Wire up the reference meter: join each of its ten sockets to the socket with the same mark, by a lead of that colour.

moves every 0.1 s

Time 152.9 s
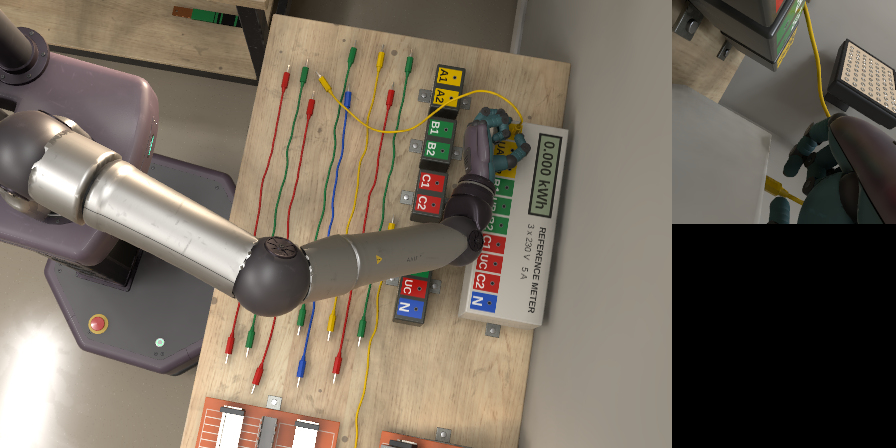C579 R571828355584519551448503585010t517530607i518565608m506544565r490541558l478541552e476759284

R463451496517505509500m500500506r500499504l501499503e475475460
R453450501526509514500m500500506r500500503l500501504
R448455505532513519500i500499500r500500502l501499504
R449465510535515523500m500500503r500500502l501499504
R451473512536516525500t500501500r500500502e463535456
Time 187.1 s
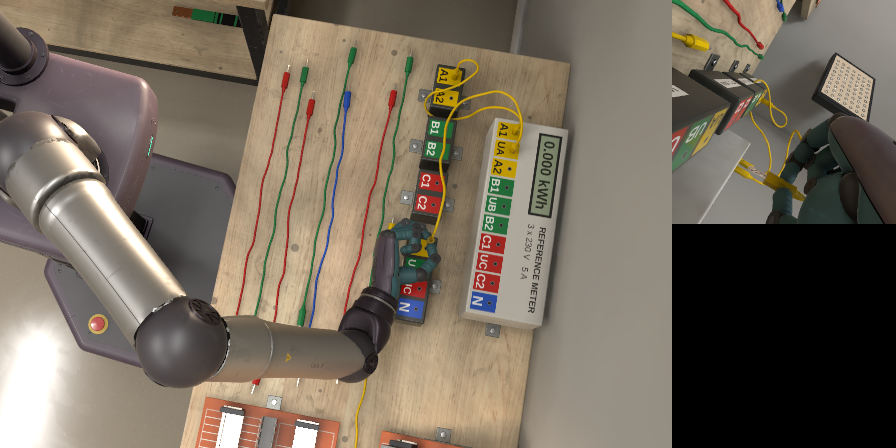C579 R535824308589519541457506590000t518537606i519556608m507545563r490542556l478542551e454735263

R499517501501500500500
R499524502
R499524501
R499520501
R500514501
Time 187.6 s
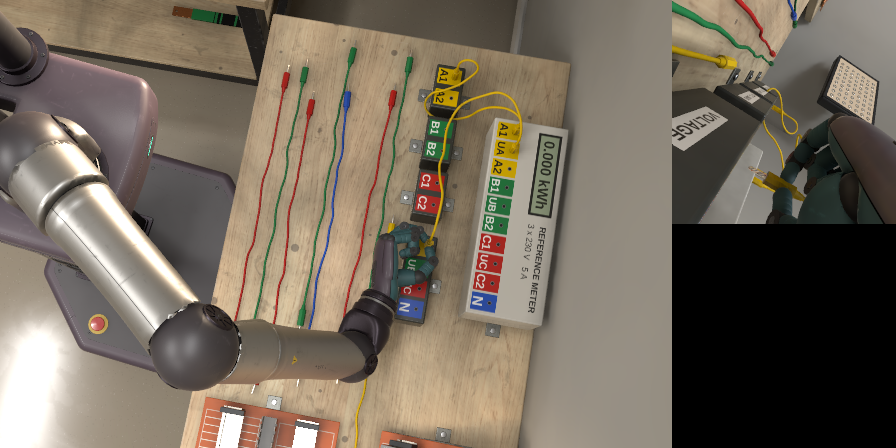C579 R535833308589518541457505590000t518537606i519556608m507545563r490542556l478542551e456742262

R499511501
hold
R499503500
hold
hold
hold
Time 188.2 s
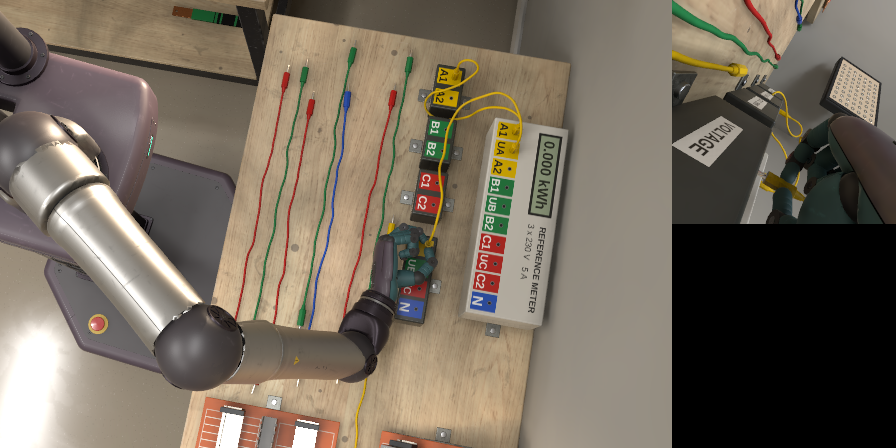C579 R535835308589518541457505590000t518537606i519556608m507545563r490542556l478542551e457744262

Rt503524483i507475478r500501500
hold
R499501500
R499504500
R499507500e498509496
R499509501e500509498
R499511500e500510498
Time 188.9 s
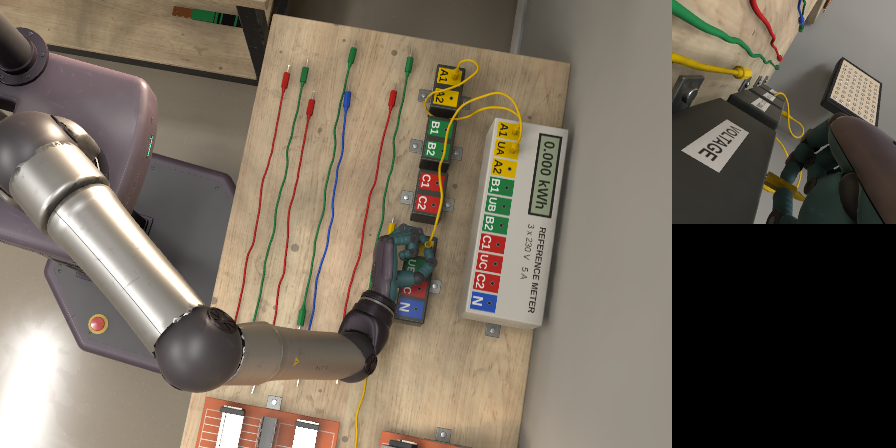C579 R535836308589518541457505590000t518537606i518556608m507545563r490543556l478542551e457746261

R499511501
R498512500
R498514500
R499512500
R498510500t504524481i506475479
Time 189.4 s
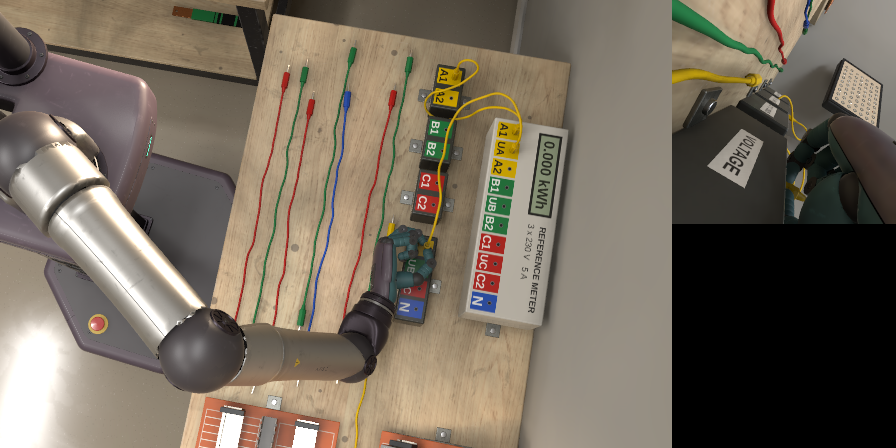C579 R535839308589518541457505590000t516537606i518556608m507545563r490543556l478542551e458749261

R499505500
R499499500
R499497500
hold
hold
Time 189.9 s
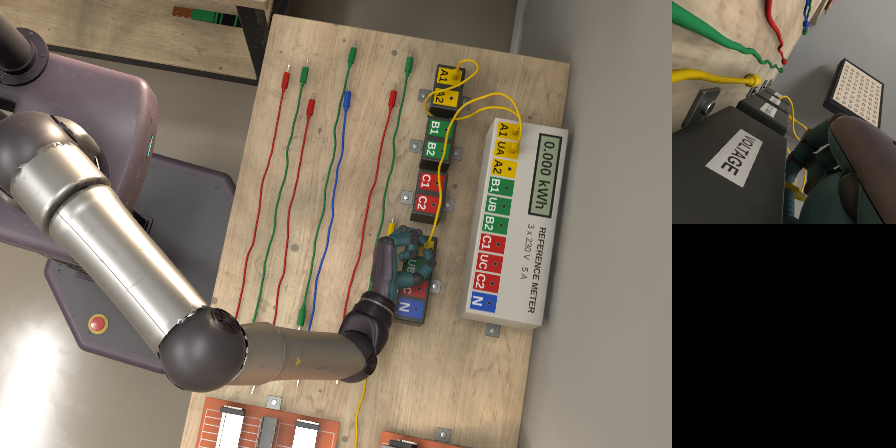C579 R535839308589519541457505590000t517537606i519556608m507545563r490543556l478542551e458748262

R499498500
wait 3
Rt503522484i505477482
R499498500t501511494i502488493
R498498500t500499500i500500501
R496498499t500497500i499502500
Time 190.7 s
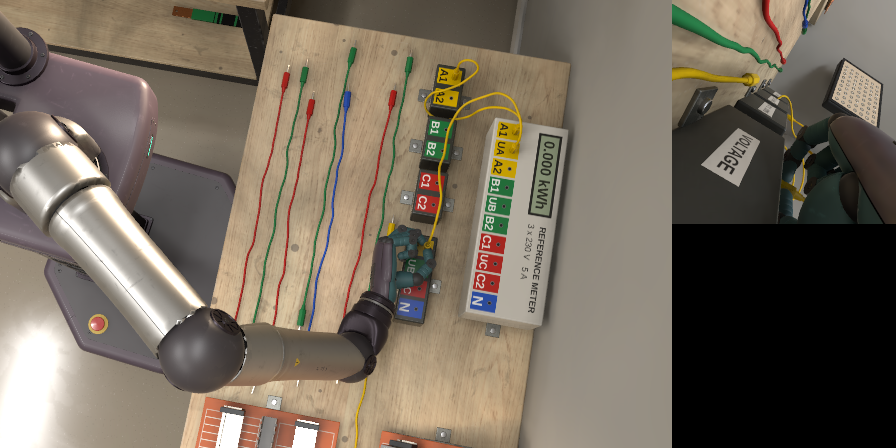C579 R535839308589518541457505590000t518536606i520557609m507545563r490543556l478542551e457748261

R490494497499501501500t499495500i498504499
R482490497499503503500t500492501i499508498m500499504r500498502l500499501
R470488506497511509500t500495500i499507499m500499506r500499504l501498505
R463491518496519516500i499504500m500500506r500497505l500498504
R465500533495526523500m500500506r500499506l501498504
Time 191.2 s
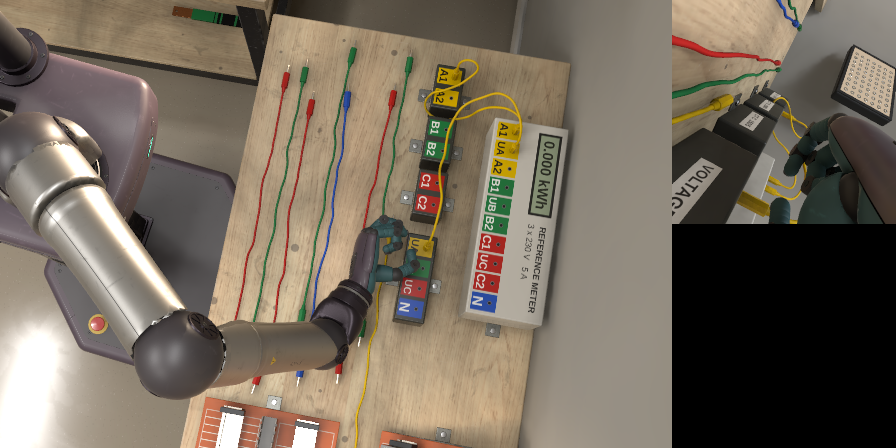C579 R526836310591529528470504595011t517529606i518565608m507544569r490540561l478540555e453739260

R472510542496529527500m500500506l501498503
R481518546497528527500r500501503l501499503e501494504
R488522545499525526500r500500502
R493523541501522523500r500500502
R498523537502519521500l500500501
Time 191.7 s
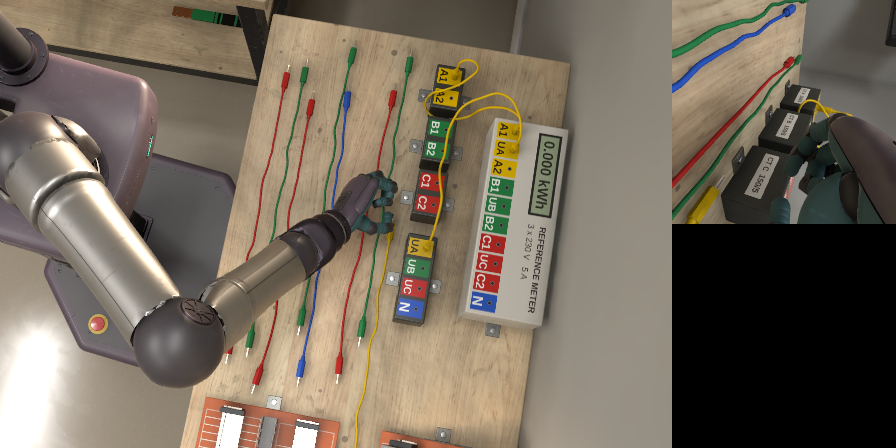C579 R521844327580560495505501600010t517529606i518565608m507544574r490540565l479539558e454734263

R503521529502516516500
R506517520502512511500l500501501
R506511510501508506500
R503505504501504503500
hold
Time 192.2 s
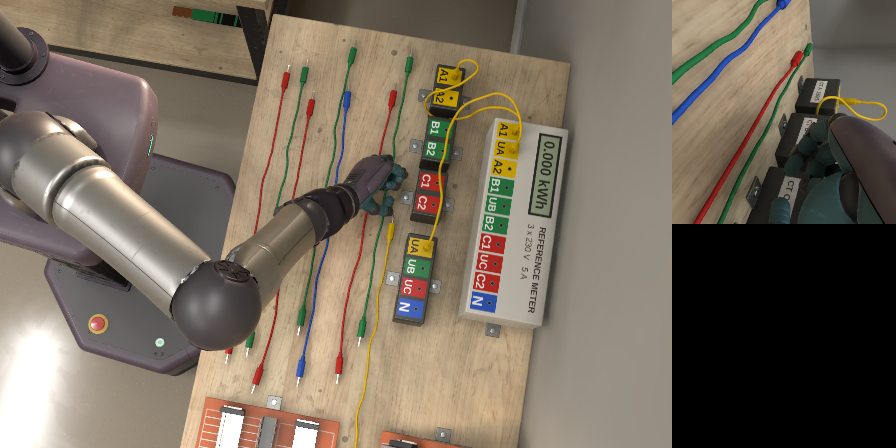C579 R522850333570571487519500598010t517529606i518565608m507544574r490540566l479539559e464735273

hold
hold
R501506500
R501513500
R501519500
R500520501
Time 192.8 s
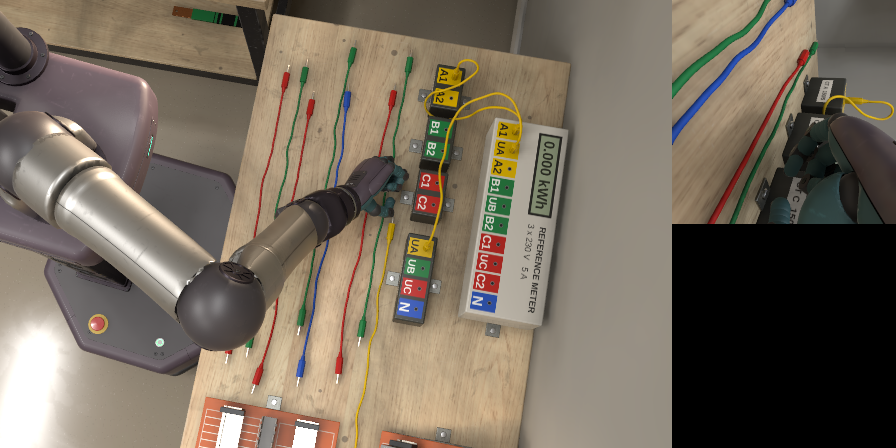C579 R523854333569571487519500598010t517529606i518565608m507544574r490540566l479539559e465738273

R500516500
R499511500
R496506499
R493502499
R488500496e495502492
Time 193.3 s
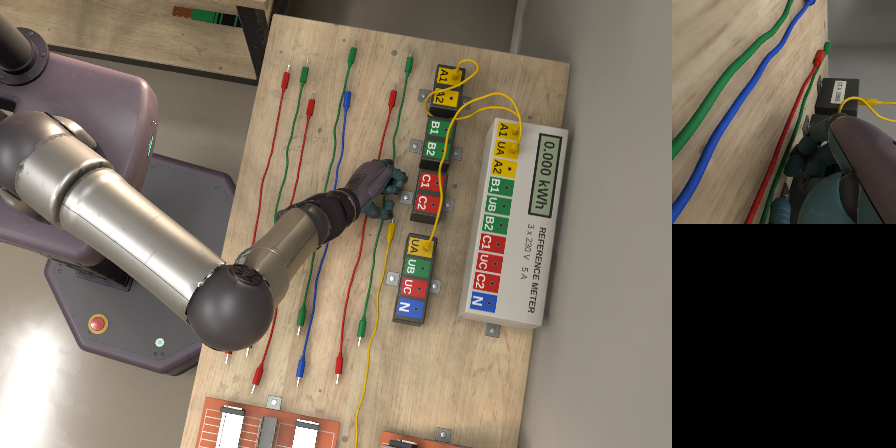C579 R522858333570571487519500598010t517529606i517565608m507544574r490540566l479539559e466742273

R483500493i500499500e491502487
R479500487e488501484
R478500483e487499484
R478500480e485498483
R481500481e485497483
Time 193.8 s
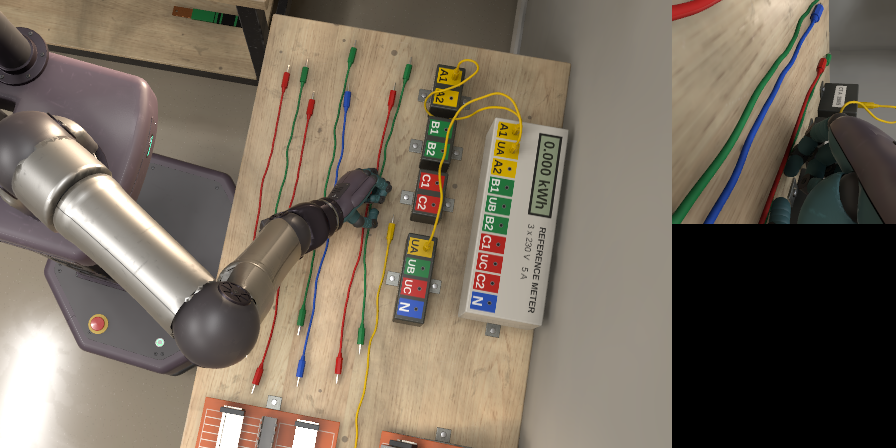C579 R515858329570571487519500598010t517529606i517565608m507544574r490540566l479539559e462742267

R487498484e487497487
R494495487500499500500e490494491
R504488488500499499500e490490493
R513483487500498498500
R522482485500497497500
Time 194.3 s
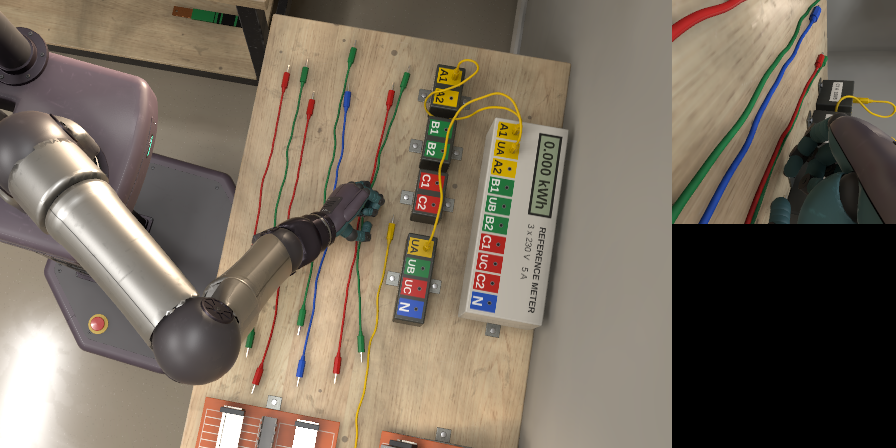C579 R513856323570570488518500598010t517529606i518564608m507544574r490540566l479539559e457740263

R528485483499497497500
R528491485499498497500
R525496488499499497500
R517500493
R510501496
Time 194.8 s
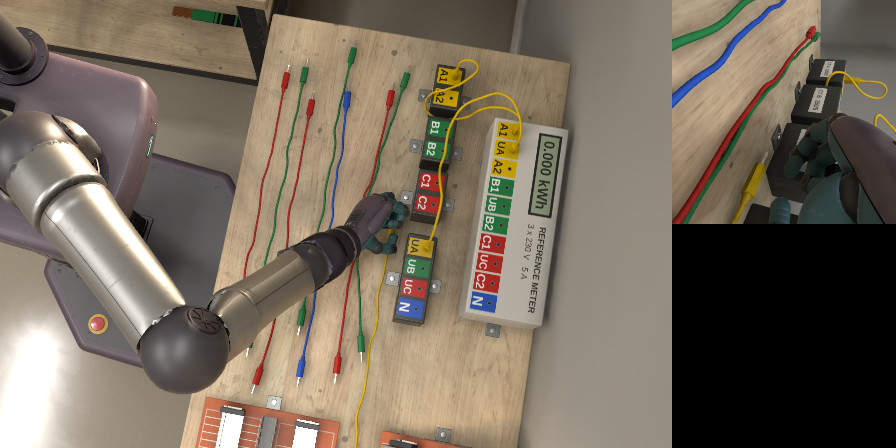C579 R523852317573567489515500599010t517529606i518564608m507544574r490540566l479539559e454739261

R504501499
hold
hold
hold
R499505499
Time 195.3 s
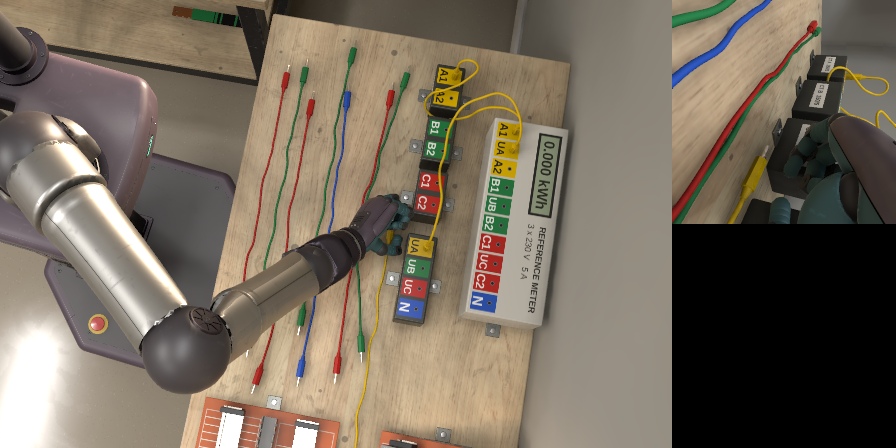C579 R525852317573567489515500599010t517529606i518564608m507544574r490540566l479539559e455740261

R500511498
R500515498e501517496
R499514499e500517495
R498511500e501513498
R496508501
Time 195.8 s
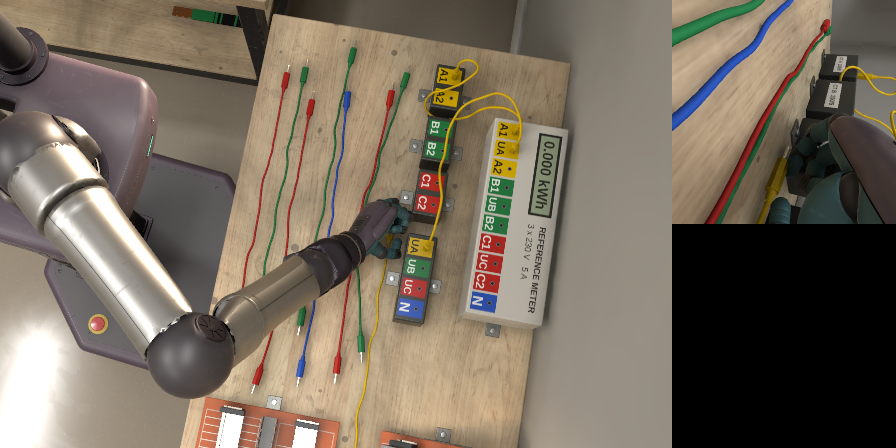C579 R525858316573567489515500599010t517529606i518564608m507544574r490540566l479539559e455745260

R494505502
R491501502
R487501503
R484501503
R484501503t501501501
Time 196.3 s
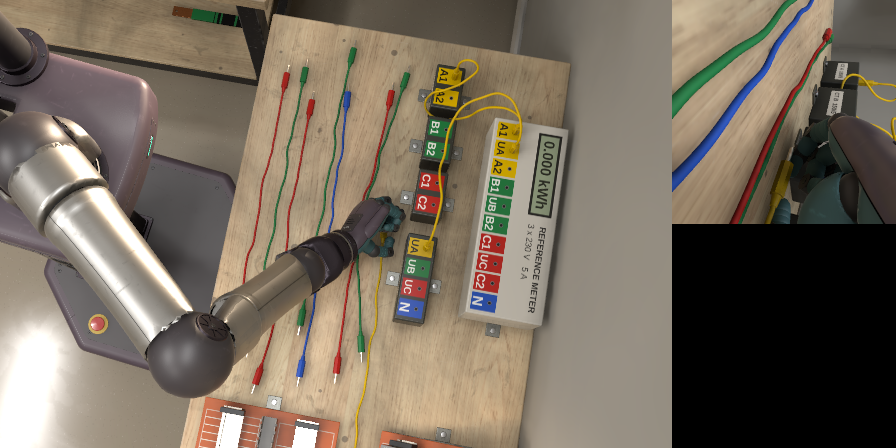C579 R522858317574567489515500599010t517529606i518564608m507544574r490540566l479539559e455745260

R484500502500500500500
R490499501i500501500
R494496501
R498490501501503502500
R498483501502507505500
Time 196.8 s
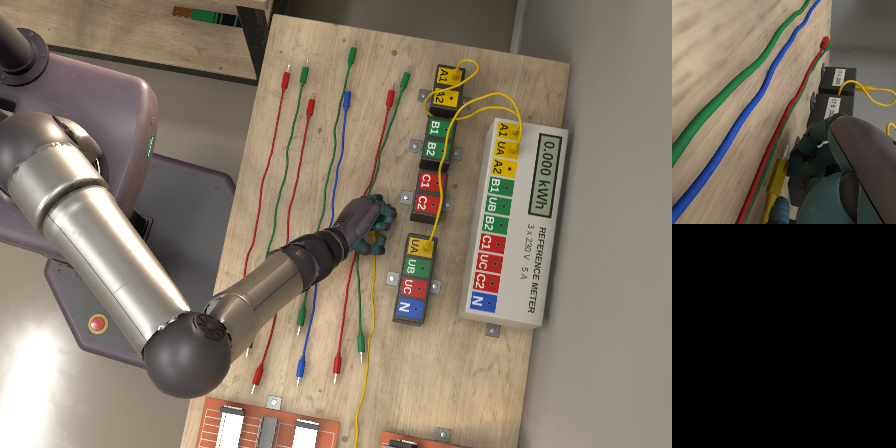C579 R519857318573568488517500599010t518530607i518565608m507544574r490540566l479539559e454743260

R497478501504515510500i500499500
R496477501506523516500
R495479500509530521500
R495481500512534523500
R494484500515535523500
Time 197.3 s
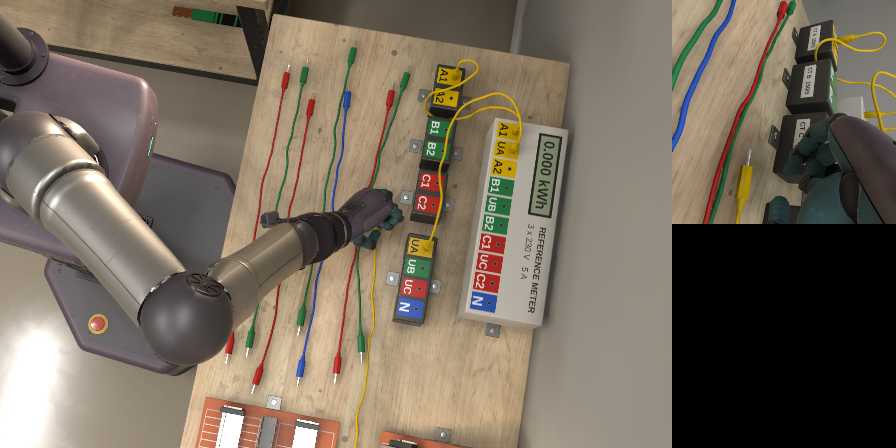C579 R516849317547585476550497586009t518530607i518564608m507544574r490540566l479539559e457728269

R494487499518536521500
R494490499520536520500
R495492498523537518500
R496493498524536515500e490498490
R496496497526536512500e487506480
